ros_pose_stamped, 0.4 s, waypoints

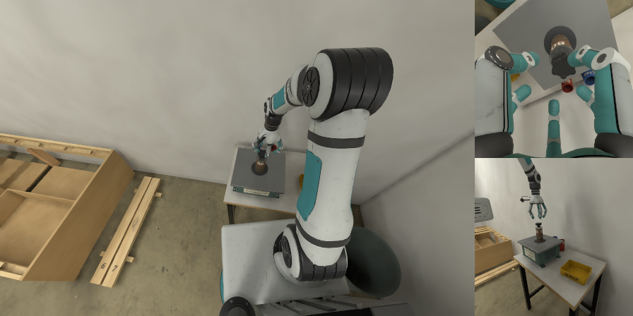R 540 -13 360, -1 0 -100, 98 -17 0, 70, tips 0 -43 147, 41 -14 147, 25 35 147, -25 35 147, -41 -14 147. Base. Camera 14 180 1061, 57 -5 -82, -9 -100 0
pose: {position: {x: 0.5404, y: -0.0126, z: 0.3604}, orientation: {x: -0.766, y: -0.643, z: 0.003, w: 0.001}}
gripper: {position: 0.0697}
thumb: {thumb_x: 0.0000, thumb_y: -0.0429, thumb_z: 0.1469}
index: {index_x: 0.0405, index_y: -0.0136, index_z: 0.1470}
middle: {middle_x: 0.0250, middle_y: 0.0348, middle_z: 0.1470}
ring: {ring_x: -0.0250, ring_y: 0.0347, ring_z: 0.1470}
little: {little_x: -0.0405, little_y: -0.0136, little_z: 0.1470}
base: {forward: 0.0000, left: 0.0000, turn_left: 0.000}

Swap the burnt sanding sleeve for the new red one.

pose: {position: {x: 0.5531, y: -0.0024, z: 0.3327}, orientation: {x: -0.766, y: -0.643, z: 0.003, w: 0.001}}
gripper: {position: 0.0396}
thumb: {thumb_x: 0.0000, thumb_y: -0.0335, thumb_z: 0.1438}
index: {index_x: 0.0277, index_y: -0.0089, index_z: 0.1425}
middle: {middle_x: 0.0168, middle_y: 0.0240, middle_z: 0.1425}
ring: {ring_x: -0.0169, ring_y: 0.0239, ring_z: 0.1425}
little: {little_x: -0.0277, little_y: -0.0090, little_z: 0.1425}
